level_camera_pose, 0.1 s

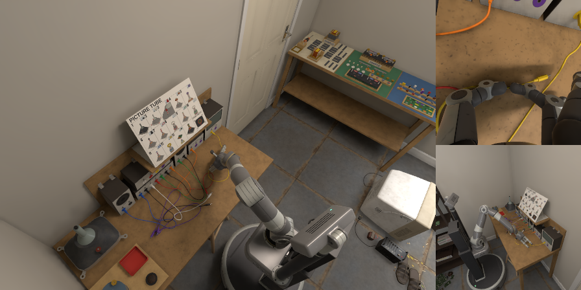R 85 1448 910, -28 84 46, 62 -20 76, 5, tips 0 -16 158, 30 125 157, 0 13 160, -30 119 162. Camera 1460, 6 81 59, 100 -7 0
R521862478472584546562480576005t500500500i500500500m500500500r500500500

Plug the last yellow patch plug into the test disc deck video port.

R523862473472585545562480576008t500499500i500500499r500506494
